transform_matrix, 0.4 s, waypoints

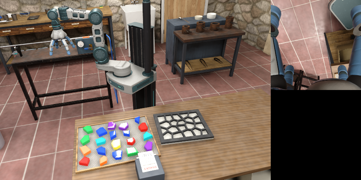R 354 -328 1135, 0 0 -100, 0 100 0, 160, tips 0 -93 158, 93 0 158, 0 93 158, -93 0 158. Base. Camera 974 1156 1729, -56 -62 -55, -72 69 -5
matrix: -1.000 0.000 0.000 0.354 0.000 1.000 0.000 -0.328 0.000 0.000 -1.000 1.135; gripper: 0.160; thumb: 0.000 -0.093 0.158; index: 0.093 0.000 0.158; middle: 0.000 0.093 0.158; ring: -0.093 0.000 0.158
base: 0.000 0.000 0.000

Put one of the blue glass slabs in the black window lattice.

base: 0.000 0.000 0.248
